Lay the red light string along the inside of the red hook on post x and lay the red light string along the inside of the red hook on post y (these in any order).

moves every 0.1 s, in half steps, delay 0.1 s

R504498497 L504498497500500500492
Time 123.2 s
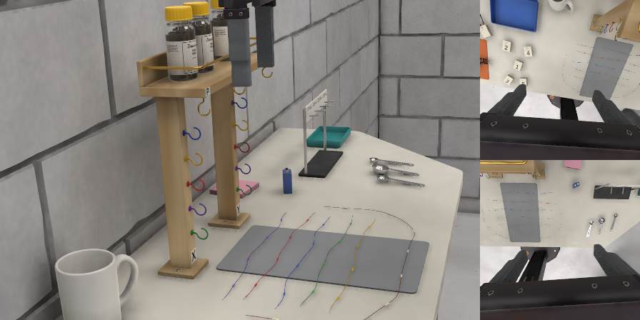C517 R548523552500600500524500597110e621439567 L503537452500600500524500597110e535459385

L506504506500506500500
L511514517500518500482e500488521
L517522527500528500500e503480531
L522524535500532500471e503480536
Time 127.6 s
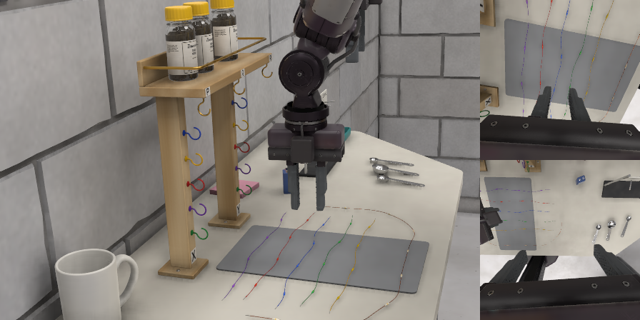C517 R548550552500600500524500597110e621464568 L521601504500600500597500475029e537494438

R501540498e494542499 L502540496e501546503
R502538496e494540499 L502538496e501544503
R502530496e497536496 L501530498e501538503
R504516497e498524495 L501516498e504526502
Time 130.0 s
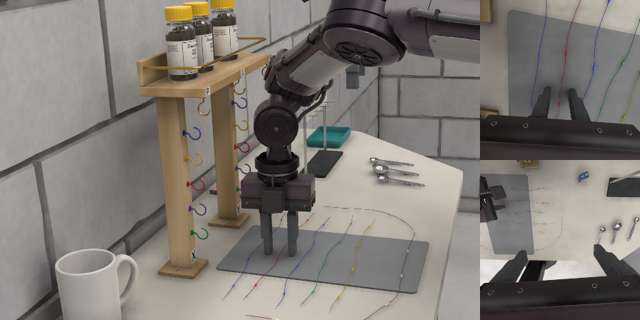C517 R548560552500600500524500597110e621476567 L510621507500600500596500474029e536521443

L502506496500500500475
hold
hold
hold
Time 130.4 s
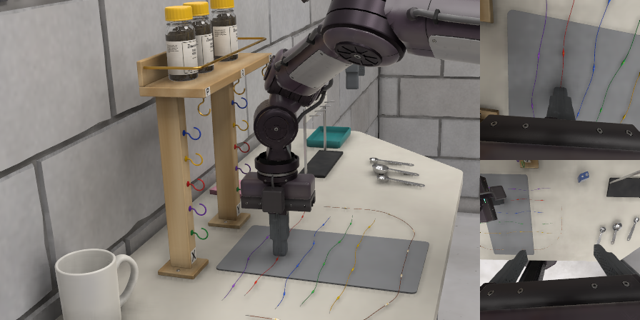C517 R548560552500600500524500597110e621476567 L510621507500600500596500474000e536521443

hold
hold
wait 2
L502490496503500506500
L502472496505500512500
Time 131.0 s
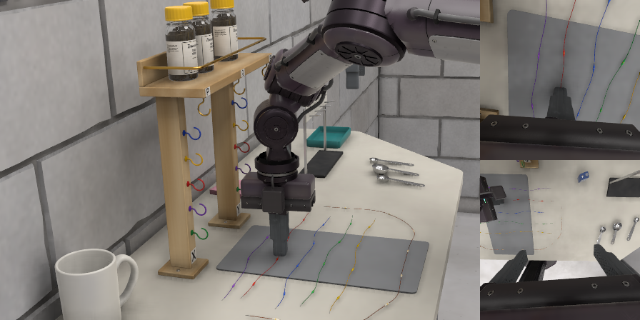C517 R548560552500600500524500597110e621476567 L510621507500600500596500474000e536521443

L497458496507500520500
L497452496511500526500
L494446494513498530500
L488444496515498531500
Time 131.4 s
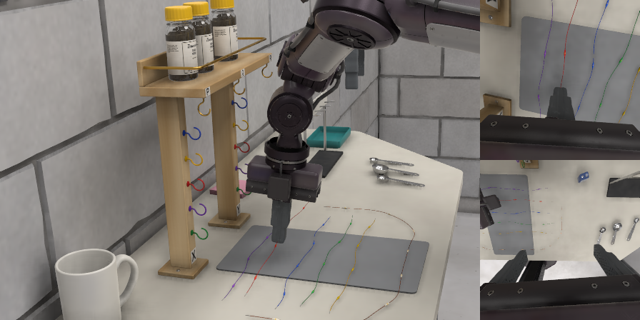C517 R548560552500600500524500597110e621476567 L509613507485599505595516474000e534514436

L484446496514500533500
L481448497514500533500e504462480
L479448498514500533500e507464483
L477448497514500533500e506470485
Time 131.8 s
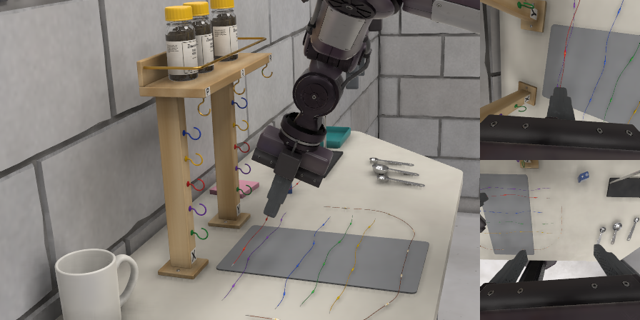C517 R548560552500600500524500597110e621476567 L506601507462591516588541478000e533505429

L477450497514500533500e506474489
L474452497514498533500
L474456497514498533500
L475458500512500532500
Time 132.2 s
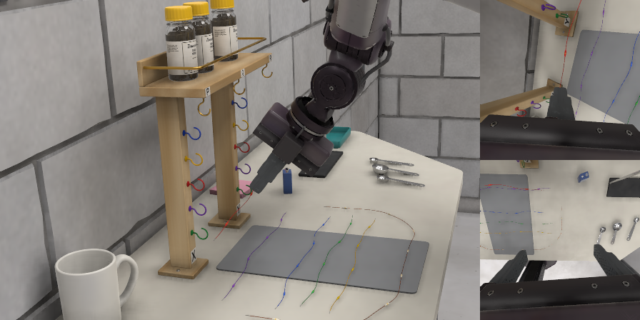C517 R548560552500600500524500597110e621476567 L500590506440576524575564484000e535498426

L477462501512500532500
L478466502513498530500
L484472500513498525500e508498515
L488482501509500521500
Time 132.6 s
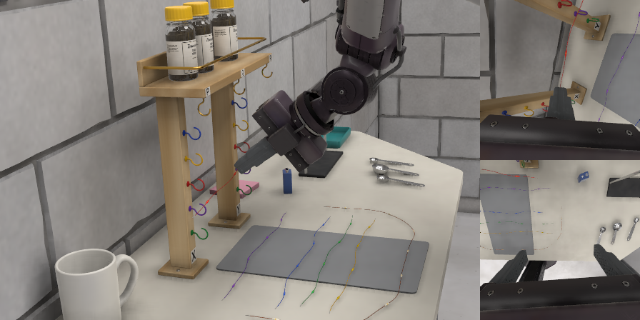C517 R548560552500600500524500597110e621476567 L494582507424557530558581492000e536496427

L496490500
hold
hold
hold
